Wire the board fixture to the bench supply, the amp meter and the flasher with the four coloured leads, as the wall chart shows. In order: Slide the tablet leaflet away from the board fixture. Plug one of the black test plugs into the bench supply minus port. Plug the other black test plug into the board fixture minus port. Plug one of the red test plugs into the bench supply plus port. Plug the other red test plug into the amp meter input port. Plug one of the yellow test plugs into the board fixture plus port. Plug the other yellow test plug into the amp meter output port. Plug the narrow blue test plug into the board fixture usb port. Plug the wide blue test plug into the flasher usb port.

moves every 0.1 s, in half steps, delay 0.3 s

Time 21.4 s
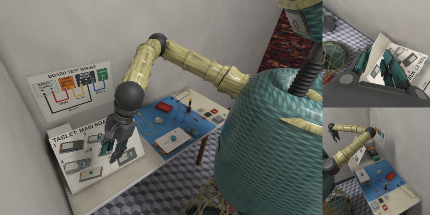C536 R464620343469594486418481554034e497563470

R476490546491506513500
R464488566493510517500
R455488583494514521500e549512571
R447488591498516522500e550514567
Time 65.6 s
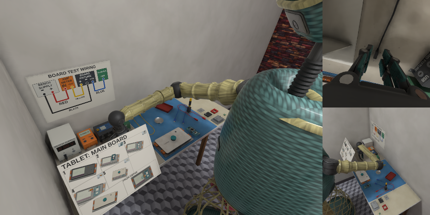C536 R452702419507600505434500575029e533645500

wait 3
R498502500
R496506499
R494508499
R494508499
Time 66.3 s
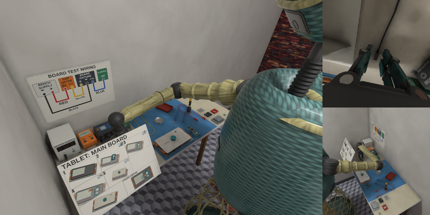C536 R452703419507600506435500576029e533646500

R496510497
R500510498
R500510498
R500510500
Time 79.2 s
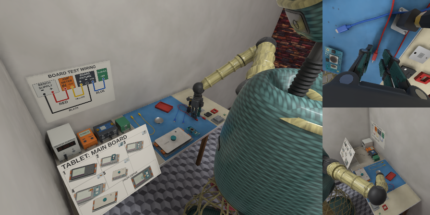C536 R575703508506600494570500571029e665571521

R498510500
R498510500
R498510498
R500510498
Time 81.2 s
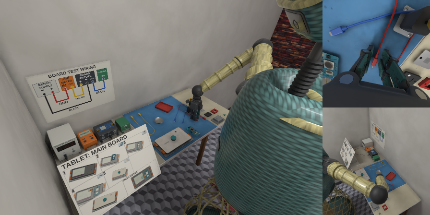C536 R574709508505600494571500571015e662574523

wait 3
R500492500
R500484500502498500500
R500468498506494501500
R499452496510490502500
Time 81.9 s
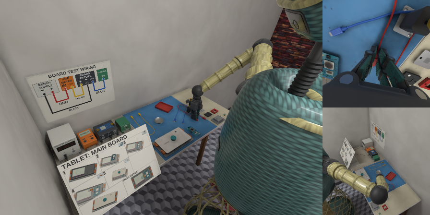C536 R574708508506600494571500571011e662574523

R496434499515480505500
R494418507521472508500e539462469
R489408516527462508500e541458468
R481402525531454506500e539462467
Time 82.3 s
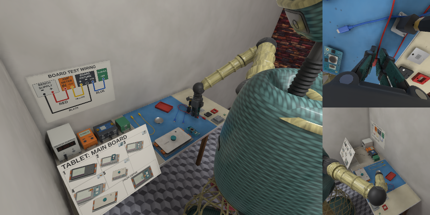C536 R574700508504600500566497575011e666571521

R471400535532450504500e535466470
R465400544530448502500e524468474
R460398545529446498500e517472479
R457396540526444493500e512474482
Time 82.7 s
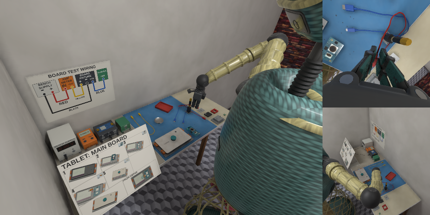C536 R571679513496598520541483590011e675563514

R458392534525442489500e509474484
R459390532523442486500e507474485
R462390535520442482500e507470487
R466392538520444480500e502474488
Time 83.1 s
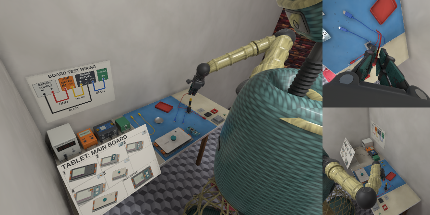C536 R562657522487592536501464593011e679556509

R468394547520446480500e502478490
R469394551520446480500e500482492
R470394555518448479500e495482495
R470394555521450478500e492482498
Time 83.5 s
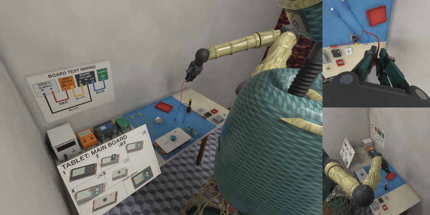C536 R555632530482588544457453577011e681550506

R474394550521452476500e487484502
R480390541523452476500e493484496
R485386532527452477500e498478489
R493384525531454476500e503476486
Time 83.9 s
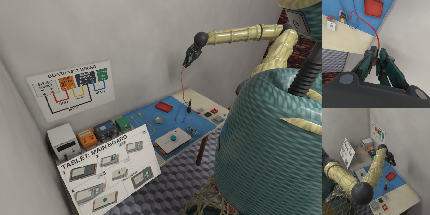C536 R548609542479585549424454547011e680546505

R496384518535456477500e506474481
R498386512537460477500e511472476
R498402508535466480500e511476478
R499424506529474486500e511490486
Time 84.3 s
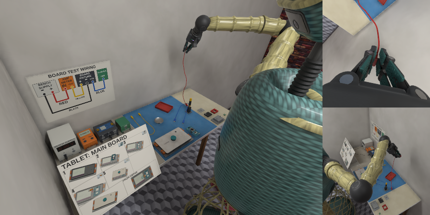C536 R546587548476579556408464512011e679542503

R501448506520482492500e509536514
R499468504513490495500e500574541
R499486504507496497500e494554531
Re496518511
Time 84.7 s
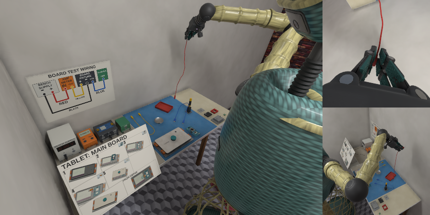C536 R546564551471567569404481478011e681537499

hold
hold
hold
hold
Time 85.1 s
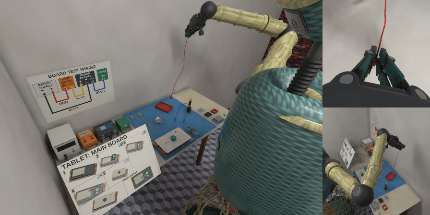C536 R546562552470565570405483474011e681547504

R496498491
R496498491e498514508
R497498493e498518510
Re501512506
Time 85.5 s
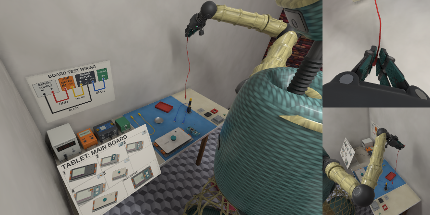C536 R546561551470564570405483474011e681547504

hold
R501502504
hold
hold
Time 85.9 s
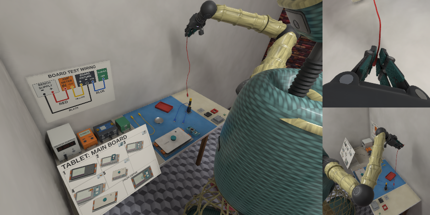C536 R545561550470564570405483474011e680549506

hold
hold
hold
hold
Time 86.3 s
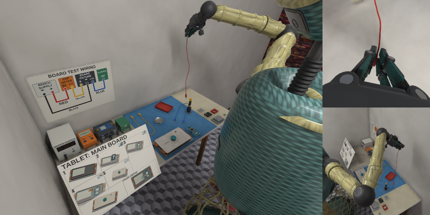C536 R545561551470564570405483474011e680549506

hold
hold
hold
hold
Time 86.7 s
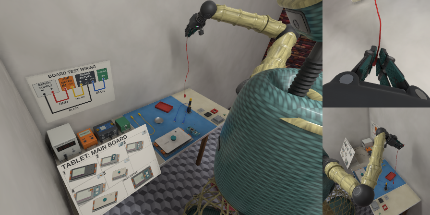C536 R545561550470564570405483474011e680549506

hold
hold
hold
hold
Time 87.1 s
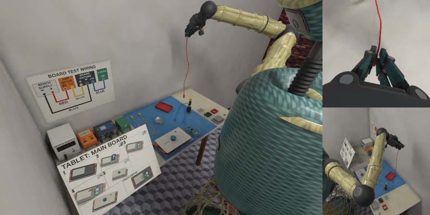C536 R545561551470564570405483474011e680549506

hold
hold
hold
hold
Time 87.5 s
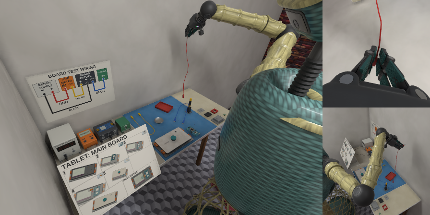C536 R545561550470564570405483474011e680549506

hold
hold
hold
hold
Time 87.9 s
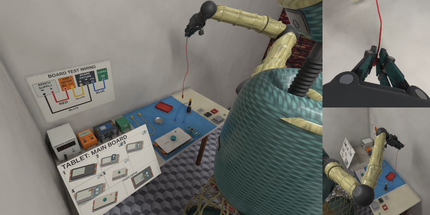C536 R545561550470564570405483474011e680549506

hold
hold
hold
hold
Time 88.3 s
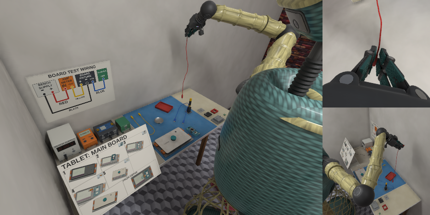C536 R545561550470564570405483474011e680549506

R489502485502498500500e487534522
R474502468504498503500e469560545
R453506450505496505500e442582566
R436508432507494507500e415592577
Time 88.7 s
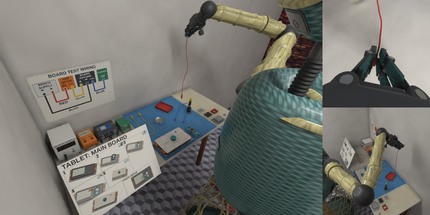C536 R545561550470564570405483474011e680549506

R420510412508492510500e392588578
R407510395507488514500e373584574
R399510386506484522500
R393512383505482527500
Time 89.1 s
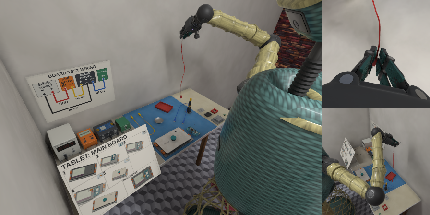C536 R534563538463560571407479469011e669566519

R391512384500478529500
R390512386498476530500
R394512389494476531500
R394516389490474529500e372556509
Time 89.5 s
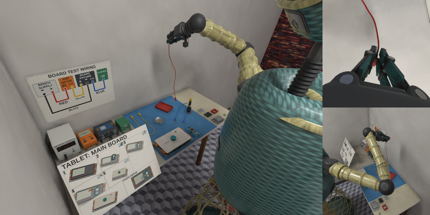C536 R512565513446550568416466458011e640582532

R399520386487474524500e362564499
R401526382486476518500e361564492
R409532386485478511500
R416540389484480507500e393522483
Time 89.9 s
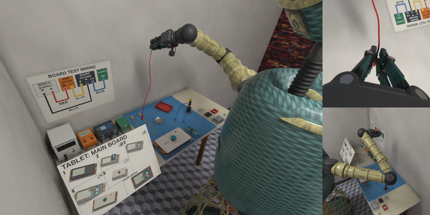C536 R488569489425539553434447447011e610595537

R421550394483482503500e404512479
R423558399482482496500e413506478
R418568400484482491500e417492477
R418572402484482489500e413500468
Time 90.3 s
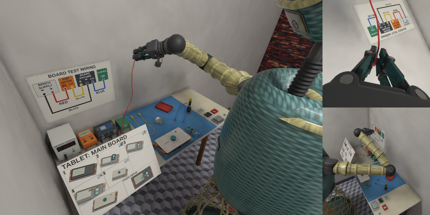C536 R471575467416538539446437445011e581605534

R419578406485484485500e411524464
R420586410486486481500e409540455
R423596415488488477500e414544452
R428608424491488474500e424548450
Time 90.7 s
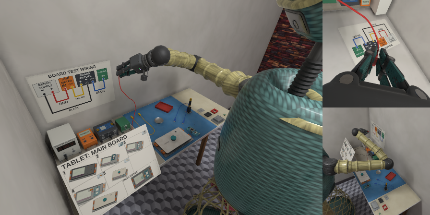C536 R450592442415548521449433447011e560606527

R432618433492490470500e433548450
R437624440495492466500e435542448
R440630445497492465500e436542442
R441630449501492464500e437540438
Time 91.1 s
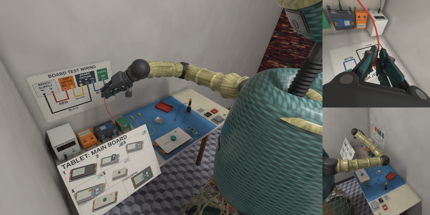C536 R434614424423564509442438447011e540615516

R440632451503494464500e436534434
R442634452505494464500e435534428
R442632452507494465500e436534422
R442632452507494467500e438534414
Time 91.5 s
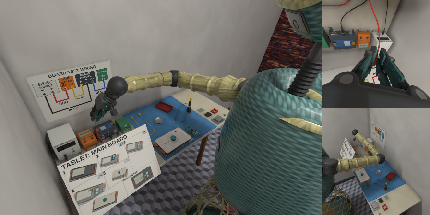C536 R420642412443582505431455444011e526625503

R442630452505494466500e439532408
R444630454503494464500e441532400
R444624462503496466500e445528397
R446608477502496472500e456522405
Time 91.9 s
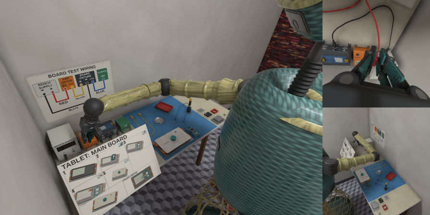C536 R409667402463593506425474439011e511632485

R452586494500496480500e468516424
R463556513500498488500
R473530523
R482512521500500500500
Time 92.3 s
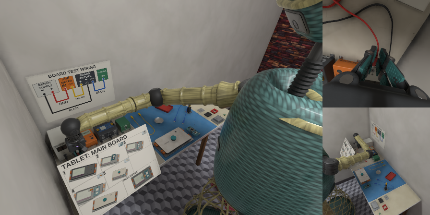C536 R395696393490599507423497436011e498638462

R491504514
R496500507
hold
hold
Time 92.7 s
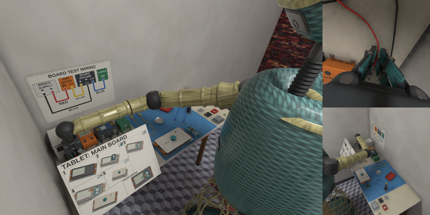C536 R390702396494600507424500435011e495638455

hold
hold
hold
hold
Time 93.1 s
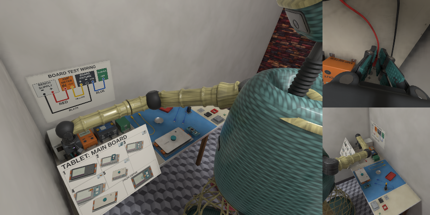C536 R389702397494600507424500435011e495638455

hold
hold
R501500504
R503500507
R503500507
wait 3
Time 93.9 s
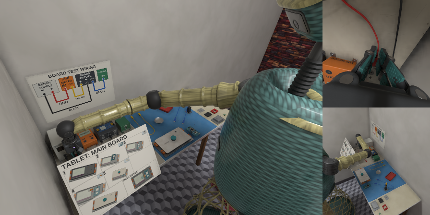C536 R390702398494600507424500435011e496638456

R498500502
R495500505
R493502507
R491502506
R490502508
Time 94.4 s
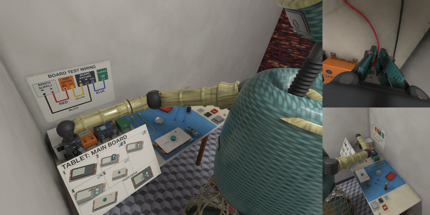C536 R389703398494600507424500435011e496638456

R492500509
R494500507
R492500509
R492500509
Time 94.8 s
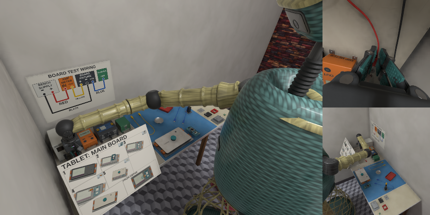C536 R387703400494600507424500435011e495637455

R492498509
R491500513
R491502514
R491502514
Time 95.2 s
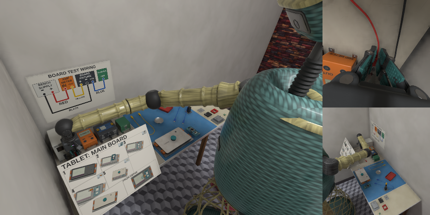C536 R386703401494600507424500435011e495637455

R493502515
R491502516
R488502518
R488502518
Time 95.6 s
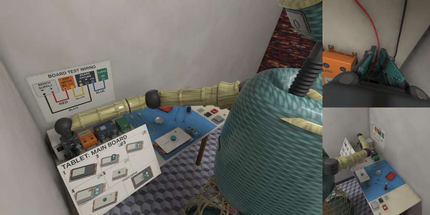C536 R385703403494600507424500435011e494636454

hold
hold
R498502508e504508503
R504502499
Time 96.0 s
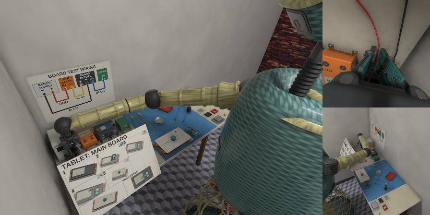C536 R384703403495600506424500435011e494636454

R506502499
R506502499
hold
hold
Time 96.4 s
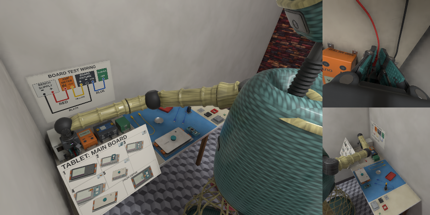C536 R384703403493600507424499435011e494637454

R500498500500500500500
hold
hold
hold
R502498498500500500518
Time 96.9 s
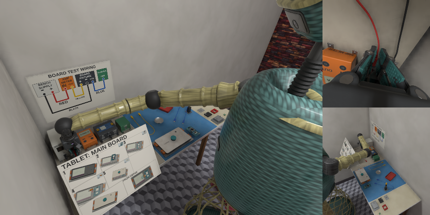C536 R384703403493599507424499435011e494637455

hold
hold
R500500500
R500500500
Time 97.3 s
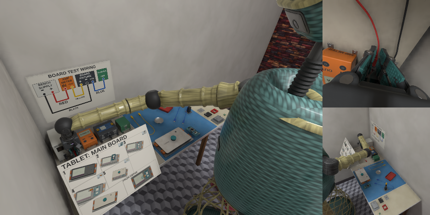C536 R384703403493600507424499435012e494637454

R504494499
R509484496500502498500
R511468494500504500500
R516458493496506507500
R527456499494510517500
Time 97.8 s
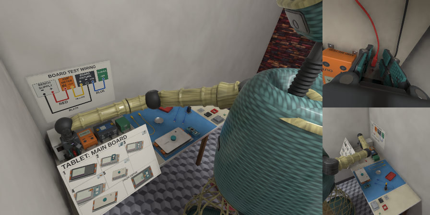C536 R384702403493600507424499435029e495637455

R539460510492516527500e551518582
R547468520488524538500e572532598
R556478528483530544500e589542604
R565482533481536541500e597544597
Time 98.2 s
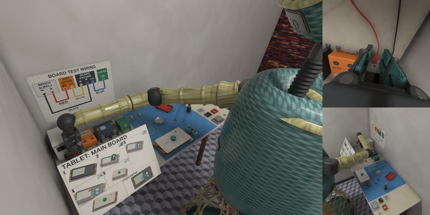C536 R387695402489599506422495438029e498636463

R574486537479540533500e596542583
R582490541477542522500e592540570
R585496544477544514500e588536561
R590504549476548505500e585532552
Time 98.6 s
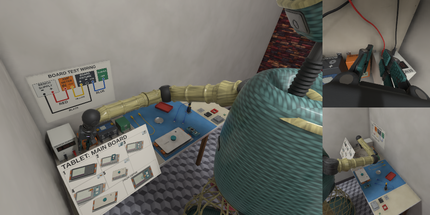C536 R400688408458591502417463459029e516644484

R592510551476548497500e579526544
R590516549479548492500e570522537
R585522544481546484500e558518526
R578526538483544472500e538512516
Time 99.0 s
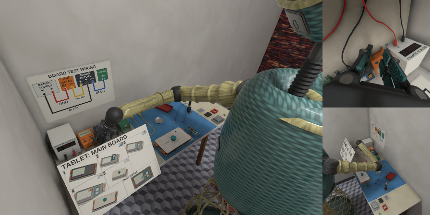C536 R419687418448586503414448496029e535651498

R572528535487542463500e517508506
R565528532491538453500e497492504
R558528528493534452500e482472507
R549530522495528456500e478464508
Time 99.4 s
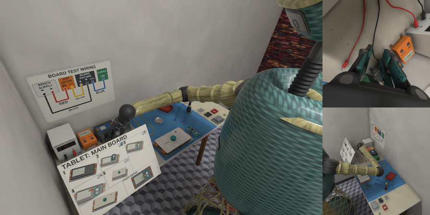C536 R438691428460591506415460534029e548655505

R537532518497522463500e480470506
R522530513499514475500e486486499
R511528506499508485500
R506520501
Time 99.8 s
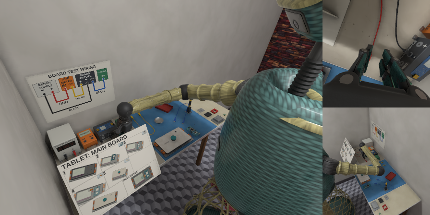C536 R451697434493600506418490557029e547651507

R502512498
hold
hold
hold
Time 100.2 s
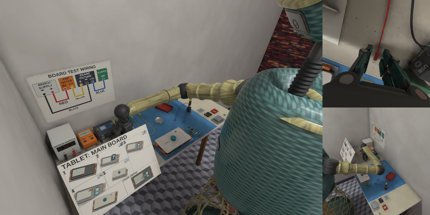C536 R454703436505600506422501563029e546649506

hold
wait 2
Re490474508
Re484452517
Re484446517
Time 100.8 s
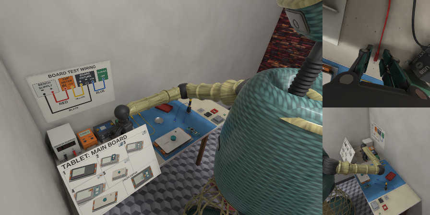C536 R454703436505600506422501563029e546650506

R500500500e487450516
Re485450513
Re484450511
Re484450509
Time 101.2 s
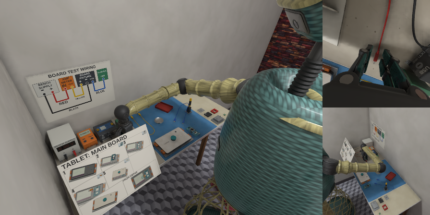C536 R454703436505600506422500563029e543642509

Re484452507
Re484448507
Re483448505
Re483450503
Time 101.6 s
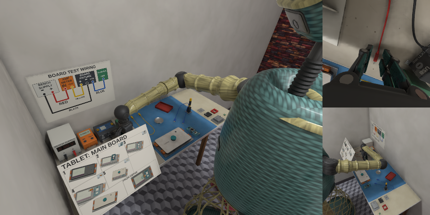C536 R454704436505600506422500563029e540631512

Re485450503
Re484448501
Re482448498
Re482450496
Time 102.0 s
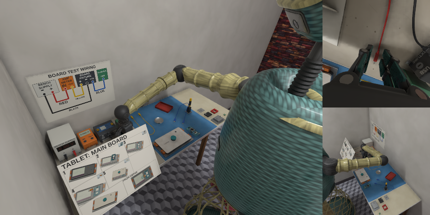C536 R454704436505600506422500563029e536620513

R502500500500500498500e481448494
Re479446492
R500498498e480450490
Re480450488
